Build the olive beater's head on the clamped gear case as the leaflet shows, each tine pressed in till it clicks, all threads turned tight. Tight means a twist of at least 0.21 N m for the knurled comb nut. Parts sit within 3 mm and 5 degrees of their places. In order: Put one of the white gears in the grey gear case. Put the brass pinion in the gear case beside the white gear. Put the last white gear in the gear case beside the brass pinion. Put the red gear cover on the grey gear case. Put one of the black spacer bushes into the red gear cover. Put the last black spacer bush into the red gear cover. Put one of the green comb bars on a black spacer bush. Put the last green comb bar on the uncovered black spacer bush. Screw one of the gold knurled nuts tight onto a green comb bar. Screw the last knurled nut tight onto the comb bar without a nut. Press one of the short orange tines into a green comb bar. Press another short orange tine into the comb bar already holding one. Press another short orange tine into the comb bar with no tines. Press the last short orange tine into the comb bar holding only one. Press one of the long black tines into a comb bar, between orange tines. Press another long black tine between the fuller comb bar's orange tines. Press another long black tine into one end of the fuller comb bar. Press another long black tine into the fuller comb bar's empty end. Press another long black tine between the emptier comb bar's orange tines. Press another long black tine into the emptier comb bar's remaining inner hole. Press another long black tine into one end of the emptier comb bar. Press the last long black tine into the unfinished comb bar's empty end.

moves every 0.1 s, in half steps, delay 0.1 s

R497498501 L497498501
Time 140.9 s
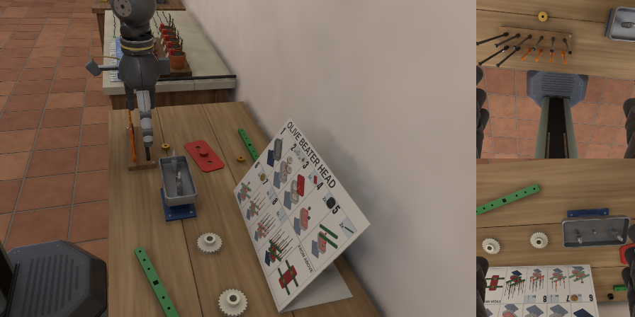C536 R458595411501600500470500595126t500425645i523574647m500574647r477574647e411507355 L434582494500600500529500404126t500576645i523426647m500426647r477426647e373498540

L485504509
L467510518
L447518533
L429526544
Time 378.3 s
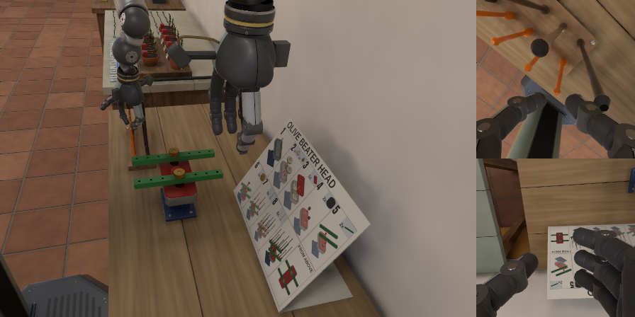C536 R506566357500600500470500595034t500474645i523525647m500526647r477525647e455477306 L428644484492599506579510439017t500518645i523397629m500483647r477398629e410528534

L497520501
hold
hold
hold
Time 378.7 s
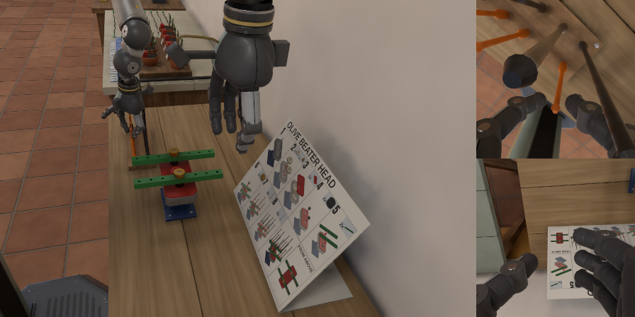C536 R506566358500600500470500595034t500474645i523525647m500526647r477525647e455477306 L428650484492600506579510439017t500518645i523397629m500483647r477398629e410532533

L500498500t500496500m500504500
Lt500495500m500505500
Lt500495500m500505500
Lt500495500m500506500
Lt500495500m500506500
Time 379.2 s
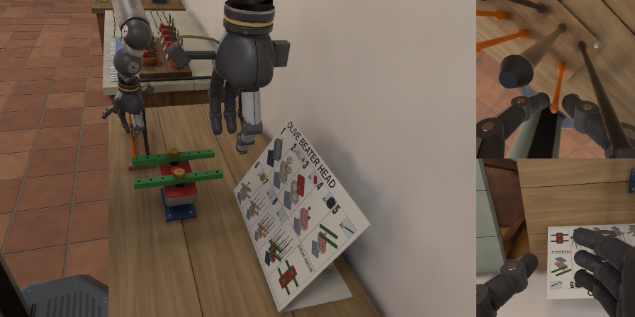C536 R506566358500600500470500595034t500474645i523525647m500526647r477525647e455477306 L428649484492600506579510439010t500515645i523397629m500487647r477398629e410532533

L498496499t500495500m500506500
L498484499t500499500m500502500
L500468500t500497498i500501501m500506497r500501501
L507448494t500494497i500504504m500511494r500505505
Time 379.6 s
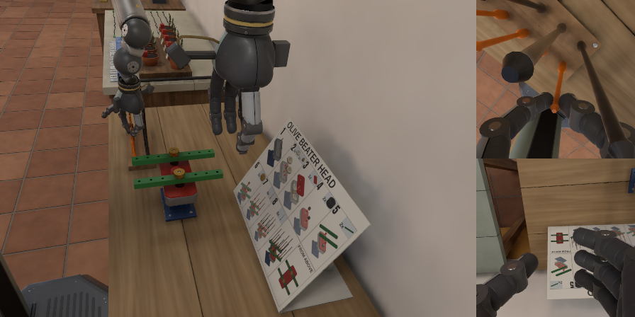C536 R506566358500600500470500595034t500474645i523525647m500526647r477525647e455477306 L428648484492600506579510439003t500512645i523397629m500491648r477398629e410531534

L518432484t500493496i500508507m500512494r500506505
L536424470t500492497r500506505
L552426460i500507505r500506505
L559428452i500507505r500506505
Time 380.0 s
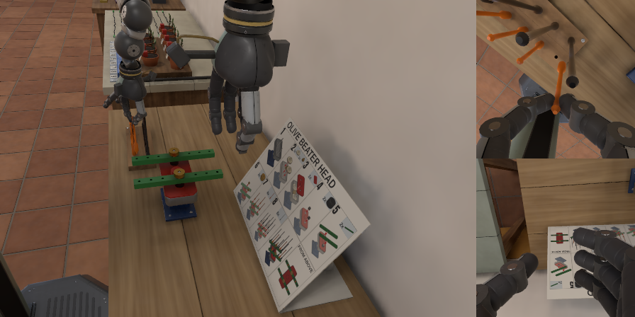C536 R506566358500600500470500595034t500474645i523525647m500526647r477525647e455477306 L433635481493600506579509439001t500511645i523403634m500492646r477403634e412524533

L563432450i500506504r500507505e549458456
L565434450i500507504e552446449
L565436449i500507504e551436442
L564440448i500506504r500504502e545436439
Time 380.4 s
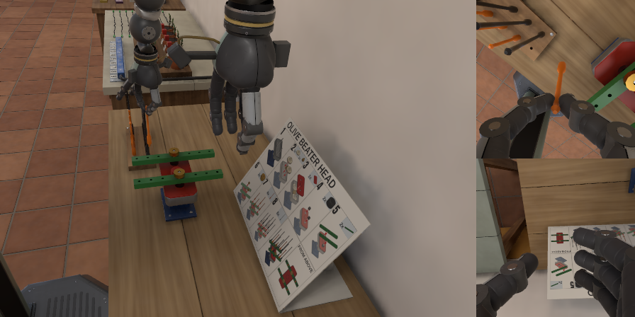C536 R506566357500600500470500595034t500474645i523525647m500526647r477525647e455477306 L447620470492600506579510439001t500511645i523410639m500492646r477410639e423514524

L566442447i500506503r500505503e541440435
L570448444498500499500e537458433
L573458441i500502501r500505503e536474426
L574470439i500503501e537488420
